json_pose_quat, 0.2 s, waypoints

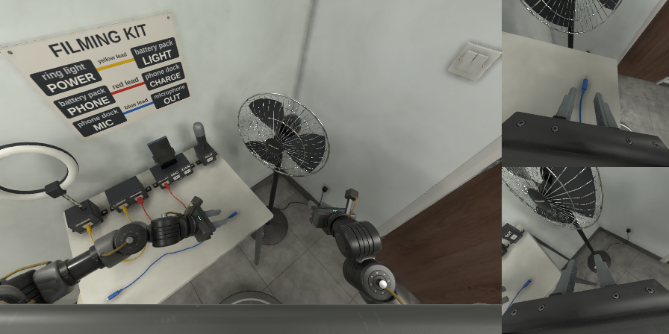R 433 -217 139, 75 10 -66, 1 -99 -15, 34. L 427 108 56, 47 -61 -64, -79 -61 0, 34. Base. Head 0 52. Camera 125 0 740, 61 0 -79, 0 -100 0
{"right": {"position": [0.433, -0.217, 0.139], "rotation": [0.070, -0.910, 0.027, -0.408], "gripper": 0.034}, "left": {"position": [0.427, 0.108, 0.056], "rotation": [0.185, 0.812, -0.399, 0.383], "gripper": 0.034}, "base": [0.000, 0.000, 0.000], "head": [0.001, 0.913]}

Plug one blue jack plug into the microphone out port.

{"right": {"rotation": [0.073, -0.911, 0.027, -0.405]}, "left": {"position": [0.428, 0.105, 0.055], "rotation": [0.187, 0.812, -0.400, 0.382]}, "base": [0.000, 0.000, -0.001]}
